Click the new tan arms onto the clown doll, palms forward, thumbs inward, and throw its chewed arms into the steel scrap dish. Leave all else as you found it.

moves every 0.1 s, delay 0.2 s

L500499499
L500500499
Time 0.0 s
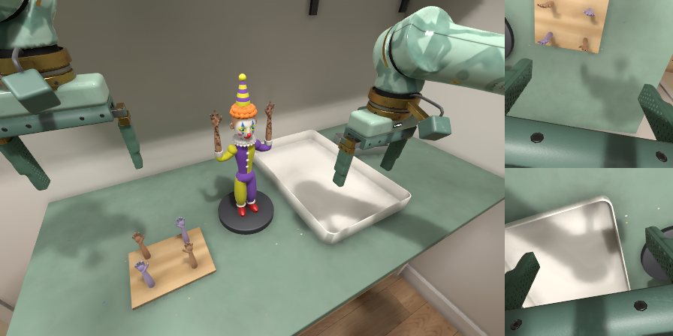C538 R555568333501600500408500461110e617523297 L444550311500600501408500461110e402511254

R500500499e500498500 L500501500e500500500
R500500499e500495499 Le499498500
Re500491498 Le501497499
Re500490498 L500501499e501497498
R500500500e500487498 Le501495498
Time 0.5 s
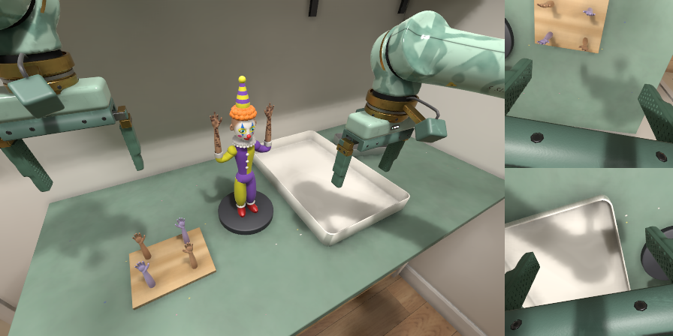C538 R555570333501600499408500460110e616524297 L444552312500600501408500461110e402512254

Re500485498 Le501494497
R500500499e500484498 Le501494497
Re499483498 L500501499e502494497
Re499482498 Le502493497
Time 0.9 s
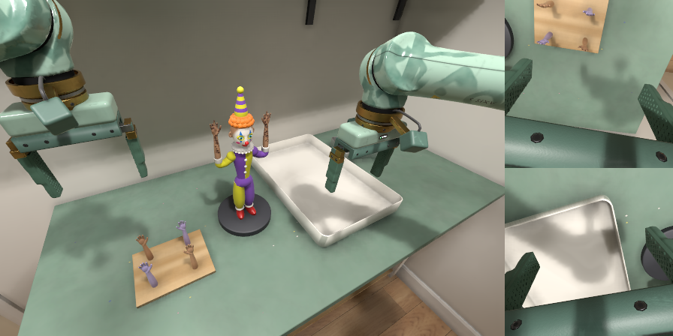C538 R554577336501600499408501460110e615525299 L443558315500600501408500461110e401516257

Re499482498 Le503492497
Re498483499 Le503493497
R500499500e498483499 Le503493497
Re498484499 Le502493497
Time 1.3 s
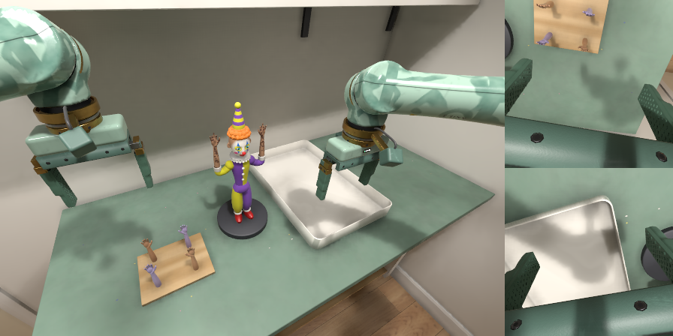C538 R552586341501600499408501461110e613527303 L441568319500600501408500461110e400523260

R500499500e498486499 L500500499e502493497
Re499488499 L500499499e502494498
Re499489499 L500497499e502495498
R500499499 Le501497498
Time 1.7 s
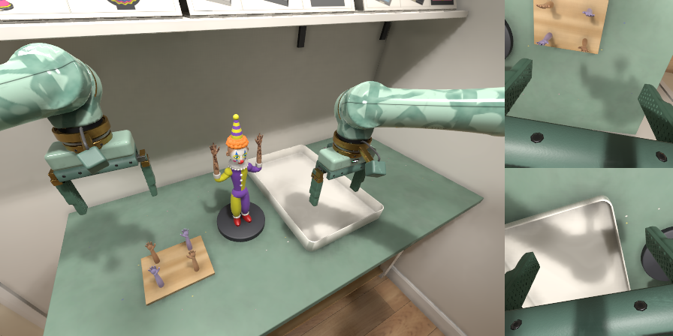C538 R550595344501600499408501460110e610528306 L439577323500600501408500461110e400528262

L500498500
hold
hold
hold
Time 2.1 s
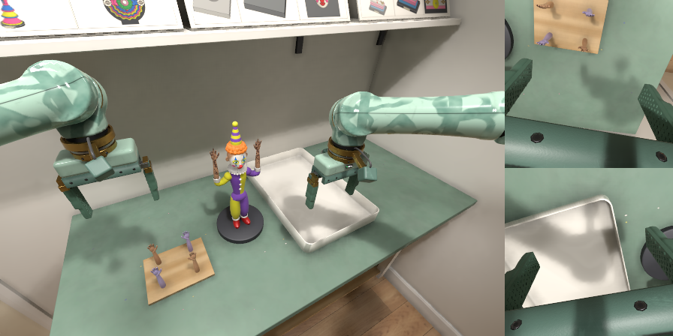C538 R550598346501600499408501460110e609529308 L439580325500600501408500461110e399531263

hold
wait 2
L500499499
B501498501
L499499498 B501496503
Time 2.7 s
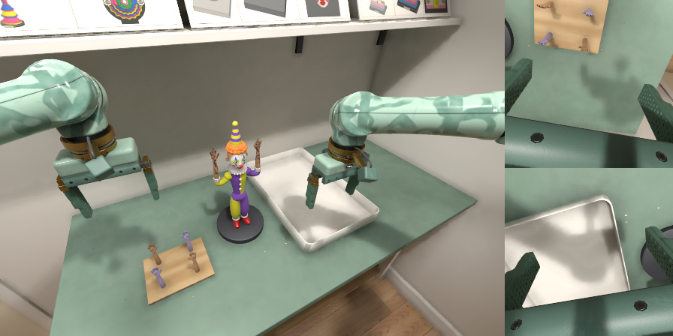C538 R550598346501600499408501460110e609529308 L439580324500600501408500461110e399531263

L499500498500501500500 B502495504
L499500497 B502494504
L499499496500501500500 B503493505
L499499496500501500500 B503491507
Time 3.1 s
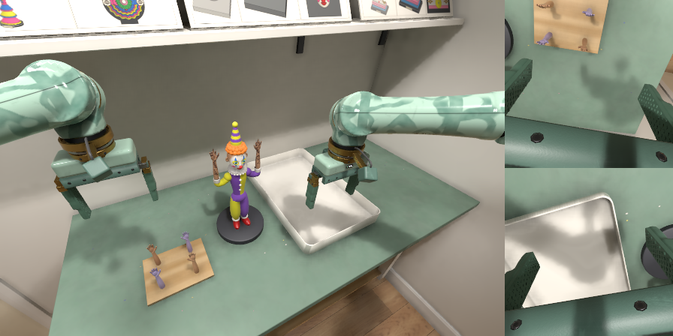C538 R550598346501600499408501460110e609529307 L438580324500600501408500461110e399531262

L498499496500502500500 B504490508
L498500496500502500500 B504489508
L498499495500502500500 B505488508
L498499494500502500500 B505487509
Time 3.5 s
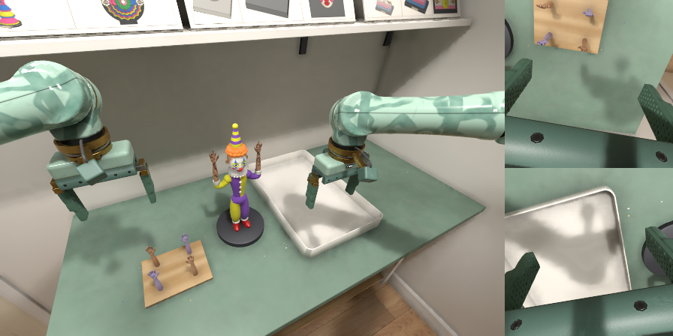C538 R550598346501600499408501460110e609529308 L437580322500600501407500464110e397531261

L497499494500502500500 B505487510
L497500494500502500500 B505486511
L497500494500502500500 B506485511
L497500494500502500500 B506484512
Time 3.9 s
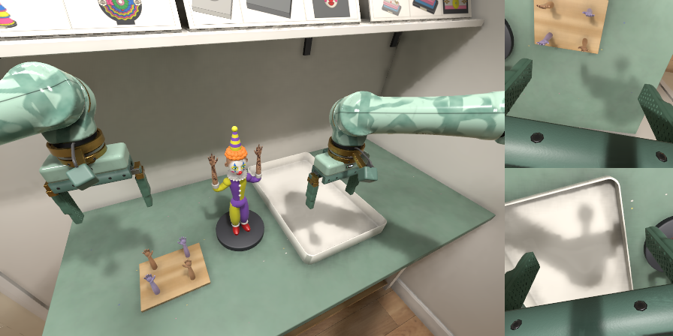C538 R550598346501600499408501460110e609529307 L436580320500600501406500466110e395531260

L497499494499502500500 B506484512
L496499494500502500500 B506484512
L496499493500503500500 B507484512
L497500493500503500500 B507484512
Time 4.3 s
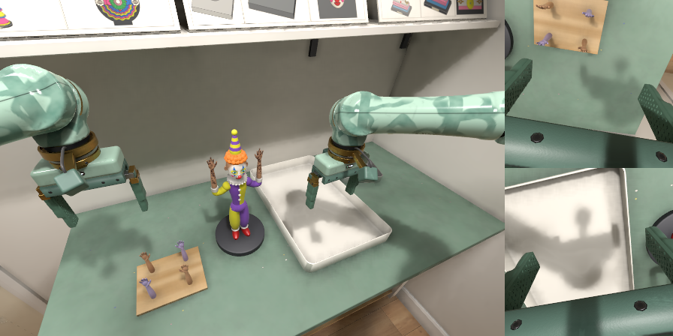C538 R550598346501600499408501460110e609529307 L435580318500600501405500469110e393531258

L497500494500502500500 B506484512
L496500494500502500500 B506484512
L496499493500502500500 B506484511
L496499494500502500500 B506484511
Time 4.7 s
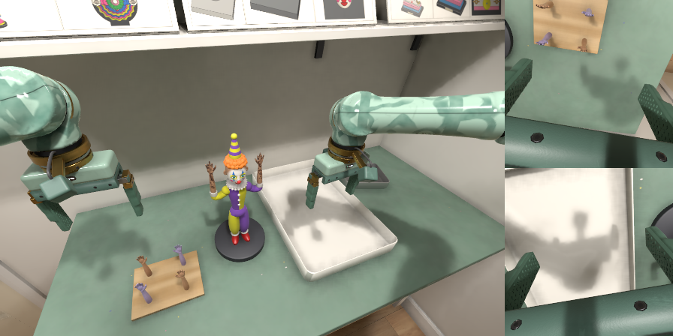C538 R550598346501600499408501460110e609529306 L434580315500600501404500472110e391531256

L497500495500502500500 B506485511
L497499495500503500500 B506486511
L497499495 B505487510
L497499495500502500500 B504488509
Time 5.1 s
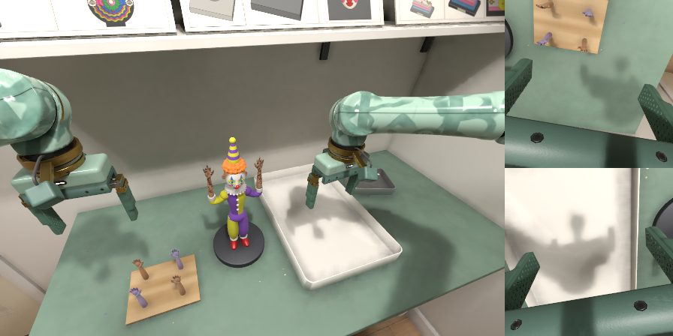C538 R550598346501600499408501460110e609529307 L432580313500600501403500475110e389531254

L498499495 B504489508
L498499496500501500500 B504490507
L497500497500501500500 B504491507
L498500497 B503492506
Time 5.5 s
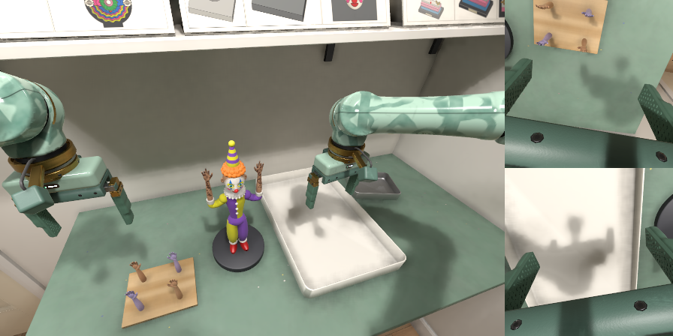C538 R550598346501600500408501460110e609529308 L431580311500600501402500478110e388532252

L498500497500501500500 B502493505
L499499497 B502494504
L499499498500501500500
B501498502
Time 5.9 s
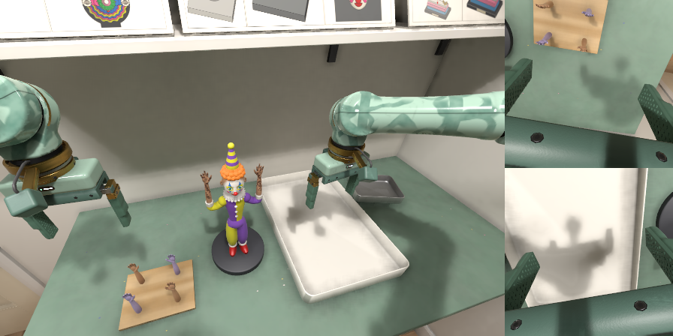C538 R550598346501600499408501460110e609529307 L430580311500600501402500479110e387532252

L499500499
hold
hold
hold
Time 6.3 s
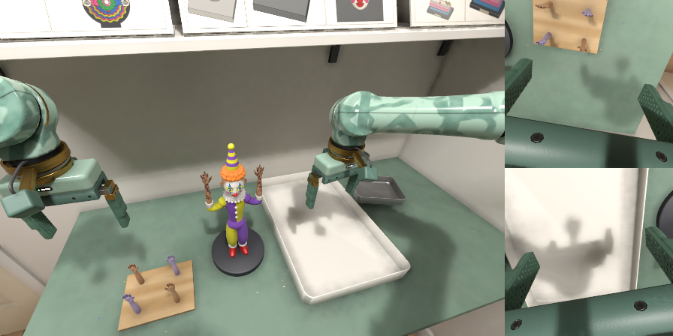C538 R550598346501600499408501460110e609529308 L430580310500600501402500480110e387532251

R497498497501495501491 L499501500501501500497
R494495495502489502474 L499502500501503500493
R490493492502482502500 L499503500501505500500
R487491490503477503479 L498504500502506500495
R484490488503472503500 L497505500502506500500
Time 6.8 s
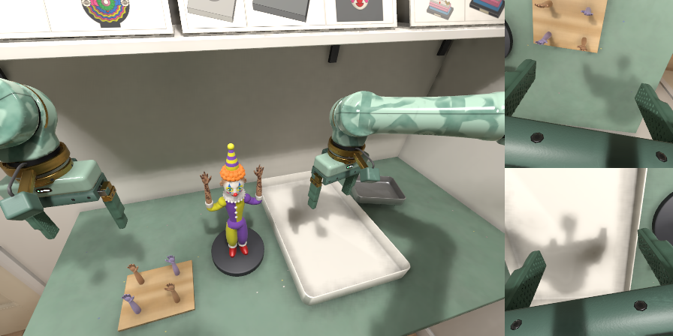C538 R549597345500600501411500454084e609529307 L430581310500600502402500482103e387533251

R483488486503469503486 L497505500502506499493
R482487485503468503500 L497506500503508499500
R482487485502467503495 L496507501504509500492
R482488485501467501500 L496508501504510500500
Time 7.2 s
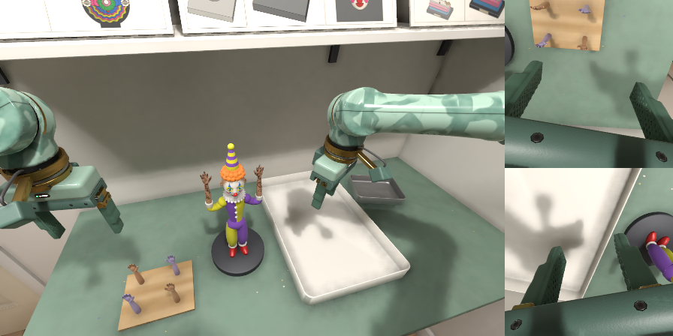C538 R541593340494600504440499420049e610530307 L428583311501600505400502492091e385536249

R483488484501467500500e491493506 L496509501504511499491
R483488484501467499500e488489507 L496510501504511499500
R483487484500467498500e488489508 L495510501504512500491
R484488484500466497500 L495510501504513500500
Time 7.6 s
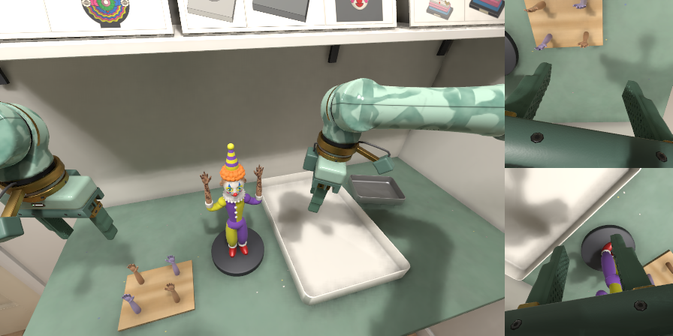C538 R534588333491600502483500401044e606527309 L427587311503599510400502507074e383542247

R484488485501466496500 L495510501504513499493
R484488485502467496500 L496510501504512499500
R484488486502468496500 L495510501505512499494
R484488486503468495500 L495510501505513499500
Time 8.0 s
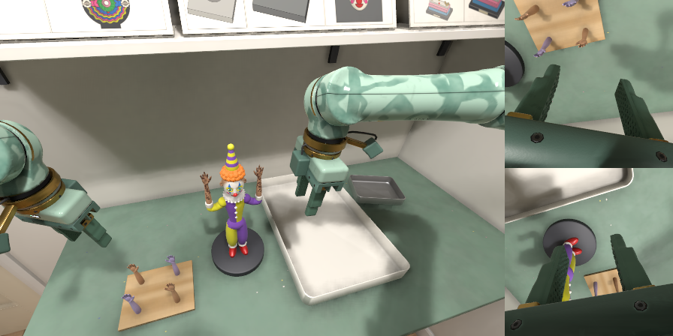C538 R527583327495600499532501405044e599523314 L425591312506599515403502525058e381548244

R484488486504467495500 L496510501504513498495
R484488486504467496500 L496510501504512498500
R484488486503467497500 L496510501504512498500
R484488486503467497500 L496510501504513498500
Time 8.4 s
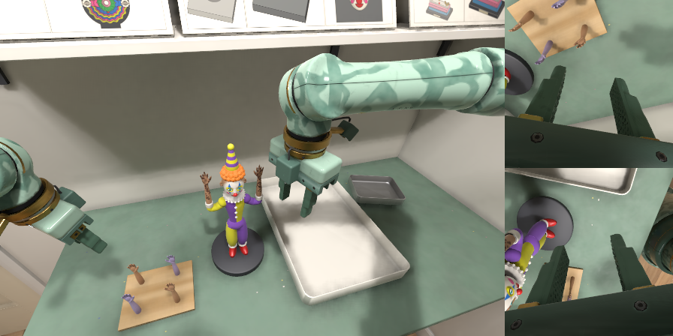C538 R521578322501600502567501426044e593520317 L423595313510598519408502540047e380552241

R483488486503467498500 L496510500504513497497
R482489486502467499500 L496511500504512497500
R481490487501467499500 L496510501503512497500
R480493490500467499500 L497509501503513497500
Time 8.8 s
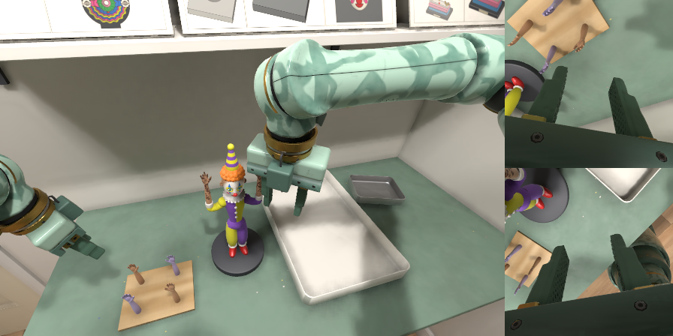C538 R514573317503600508594500466044e584517319 L421599313517596522417502556044e379558237

R479496493498467499500 L497510500503513497500
R478500495497467499500 L496510500504513497500
R477503496496467499500 L496510500504512497500
R476505498495467499500 L497511500503512496500
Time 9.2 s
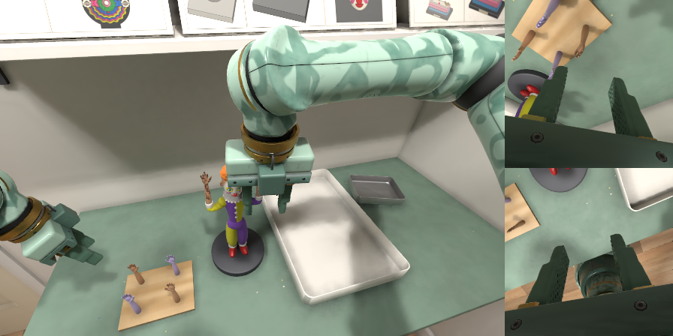C538 R506570313500600508599499513044e576518322 L420604314525594523429502571044e379562235

R476506499495467498500 L497513500503513497500
R477506500495468496500 L498516501503512497500
R478506499495468494500 L499519500503511497500
R478506499495468493500 L500521500502509497500
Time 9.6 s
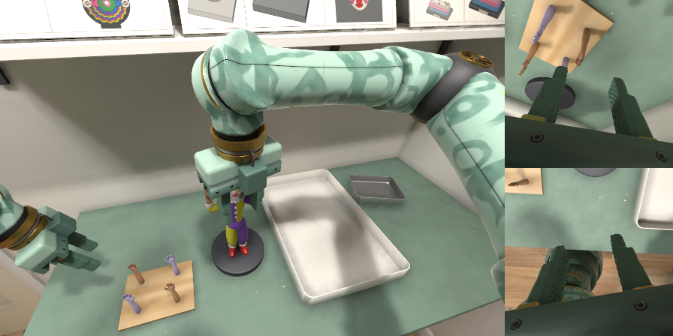C538 R496572312500600501582499557044e566525326 L418608314534592522444501583044e379566233

R478506500495468493500 L501521500502507498500
R479506501496468493500 L502521500501504499500
R479506501497468493500 L502521500501503500500
R479506501498468492500 L503519500
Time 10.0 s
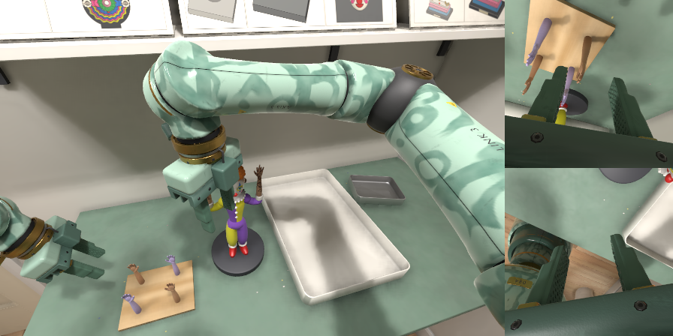C538 R487575312511599496547498588044e551529327 L418617314540589519455501589044e381572233

R479506502499468490500e463495490 L503517500
R479505505500468489500e461483485 L503515500
R480504511502470489500e463482483 L503514500500500500500
R482503526502477489500e467488483 L502512500
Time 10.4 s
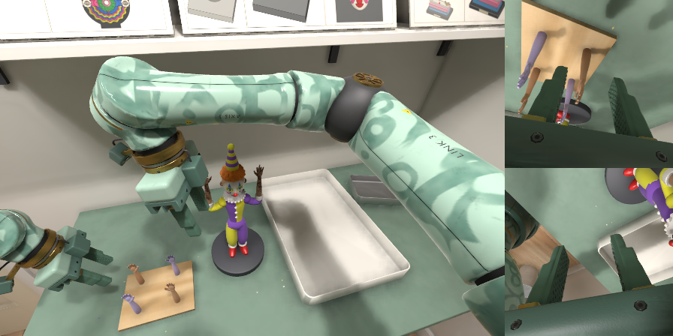C538 R478578312524597500502500600044e535530324 L419625315541589519458500591044e383576233

R485504540503484490500e471500486 L502511500500501500500
R489502545503491492500e478506489 L502509500
R493501540502496495500 L502507500
R496500530502498498500 L501505500
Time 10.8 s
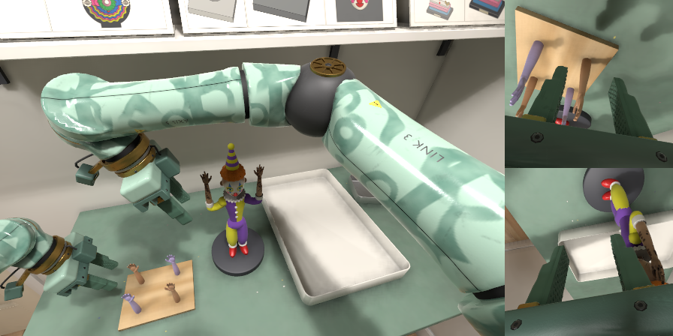C538 R469580325539591514467501594044e519526316 L420631315541589519459500591044e385579233

R497500521 L501504500
R499500511
R500500504
hold
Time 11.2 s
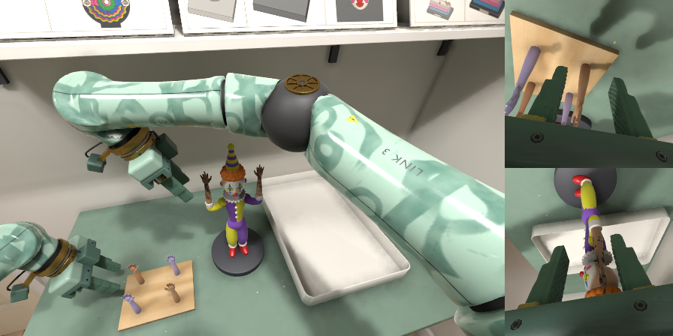C538 R467580336542589516464501593044e515529314 L420633315541589519459500591044e386580233

hold
hold
hold
R506502502500500499492 L507501502500500500493
R512505504500500499485 L514502505500500500485
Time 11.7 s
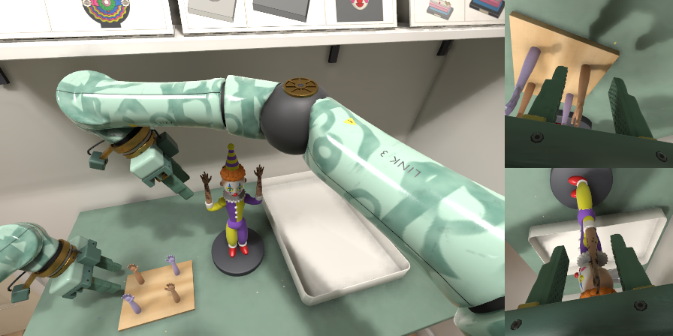C538 R467580337542589516464500593044e515529314 L420633315541589519459500591044e386580233

R517507506 L520503508
R519506507500501500497 L521504509501500500497
R517505506 L518504508
R513503504 L513503505
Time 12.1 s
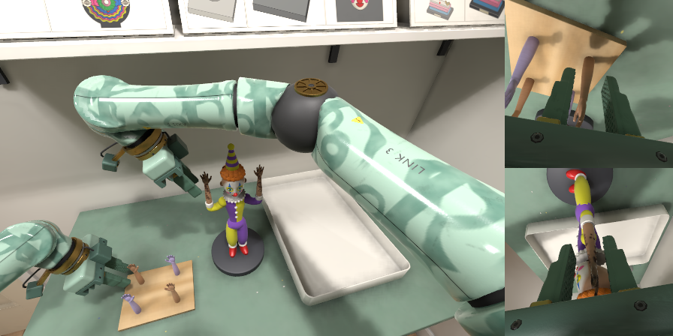C538 R472582339543589516464500593026e519530317 L426635317541589519459500591026e388581235

R507501502 L508501503
hold
hold
R500500499500500500474 L500500499500500500474
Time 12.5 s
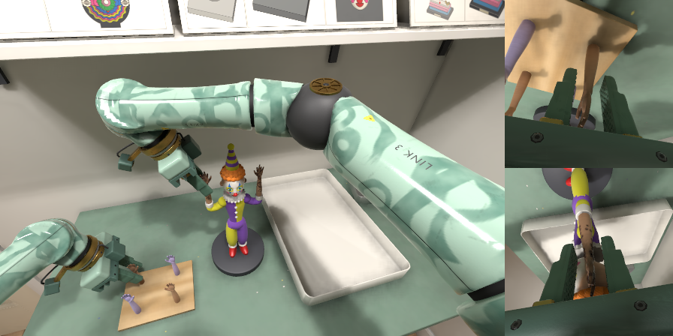C538 R477584340543589516465500594026e524531320 L431636320541589519459500591026e391582239

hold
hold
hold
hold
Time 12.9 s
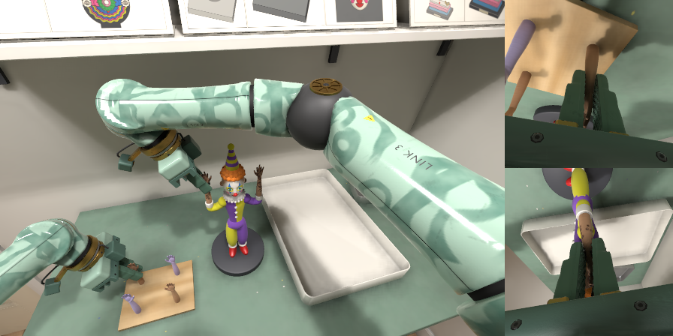C538 R477584340543589516465500594009e524531320 L431636320541589519459500591010e391582239

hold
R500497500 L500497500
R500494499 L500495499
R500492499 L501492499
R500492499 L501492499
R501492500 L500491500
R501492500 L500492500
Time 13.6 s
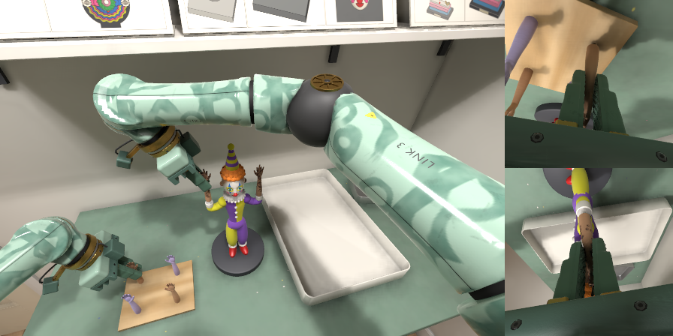C538 R477581340543589516465500594010e524529319 L431633319541589519459500591010e390581239

R500494499 L500494500
hold
hold
hold
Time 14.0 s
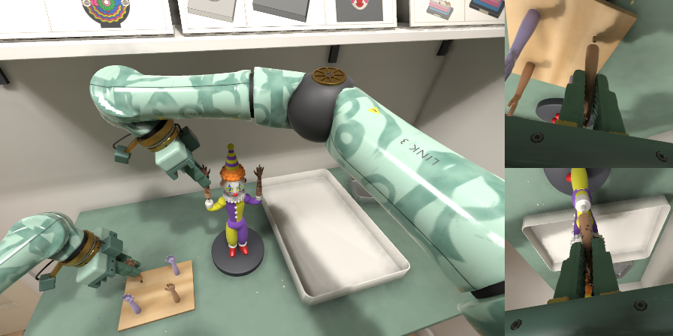C538 R477579340543589516465500594009e524527319 L431631320541589519459499591010e390580239

R503500491 L500496499
R506499481 L500493499
R509498471 L500489500
R511497464 L501486500500501500500
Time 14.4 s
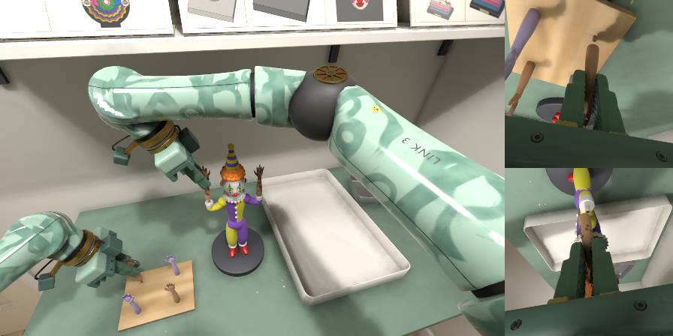C538 R477579338543589516465500594009e525527319 L431630319541589519459500591010e389580238

R518497459499502501500 L501483500
R526496458499506502500 L501481499
R538494469499512505500 L501479499
R547493484498516507500 L502477500500501500500
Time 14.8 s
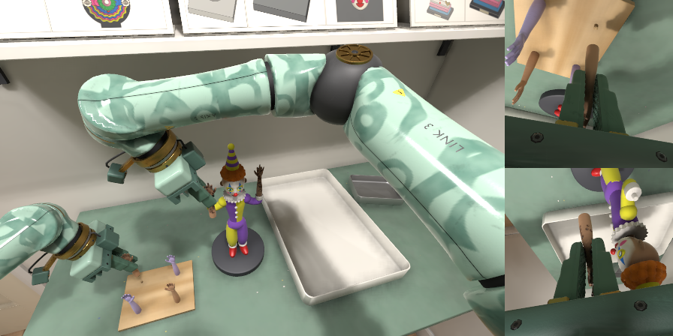C538 R485578321541590515467499594009e533520321 L431624319541589519459500591010e388577239

R553492495498519509500 L504475500
R554493501498520509500 L507473499
R552494506499520509500 L510474498500501500500
R551497511500520510500 L513475498
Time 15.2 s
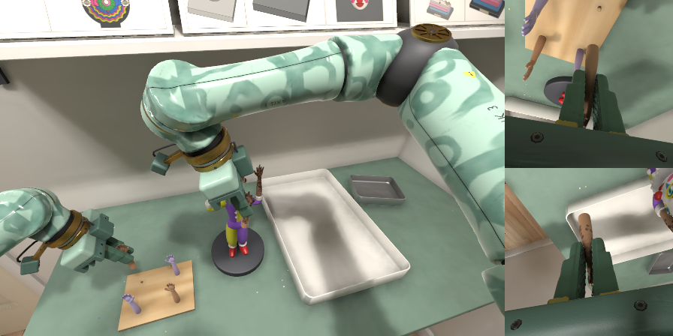C538 R502575317534594506488498599009e551517323 L432615319541589519460499592010e386573240

R549502517501521510500 L515476499500501499500
R547506523502521510500 L518478499
R542510529503520509500 L519479498500501500500
R539512533504520509500 L520480497
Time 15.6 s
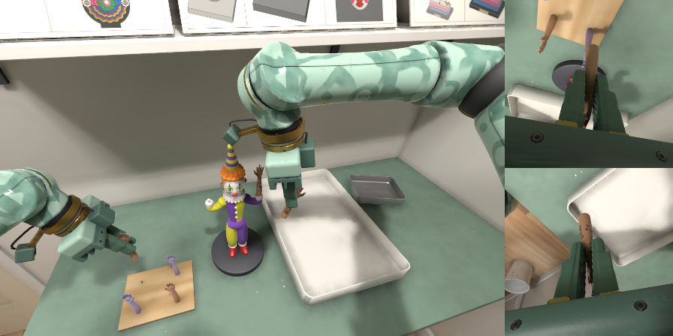C538 R523575323520598498518498598009e580520322 L437605319542589518461500592010e385569242

R537514536505520508500 L520481497500501500500
R536515537505519508500 L521481498
R536515537505519508500 L521480498499502500500
R536515537506519508500 L521480498
